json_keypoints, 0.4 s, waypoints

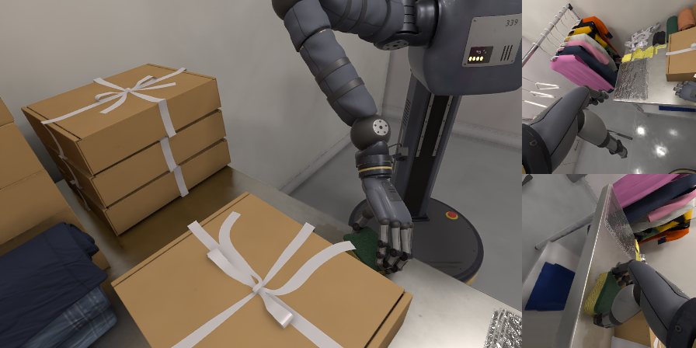R 561 -347 22, 28 -35 -89, 83 55 4, 80, tips 14 -2 124, 21 93 125, 4 93 125, -13 86 122, -27 88 109. L 501 -88 381, 0 0 -100, -100 0 0, 96, tips 15 12 123, 21 -106 124, 4 -106 125, -13 -107 122, -28 -104 102. Camera 945 -487 498, -79 -12 -60, -8 99 -10
{"right": {"points": [527.5, -304.7, 128.8, 519.2, -374.4, 19.5, 602.4, -319.6, 23.7], "thumb": [14.0, -1.9, 123.7], "index": [20.8, 92.7, 125.0], "middle": [3.9, 92.8, 125.3], "ring": [-12.5, 86.5, 121.5], "little": [-27.4, 87.7, 109.1]}, "left": {"points": [501.0, -88.3, 501.3, 443.0, -88.3, 381.3, 559.0, -88.1, 381.3], "thumb": [15.1, 12.0, 123.1], "index": [21.1, -105.7, 124.2], "middle": [4.0, -106.2, 125.3], "ring": [-12.5, -106.9, 121.6], "little": [-28.1, -104.4, 102.2]}}

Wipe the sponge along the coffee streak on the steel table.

{"right": {"points": [555.0, -268.8, 138.9, 552.9, -334.0, 29.6, 623.6, -287.3, 33.3], "thumb": [15.1, 3.0, 124.3], "index": [21.0, 90.6, 125.3], "middle": [4.0, 90.7, 125.3], "ring": [-12.4, 85.7, 121.6]}, "left": {"points": [501.6, -88.4, 501.1, 443.5, -88.4, 381.1, 559.5, -88.2, 381.1]}}
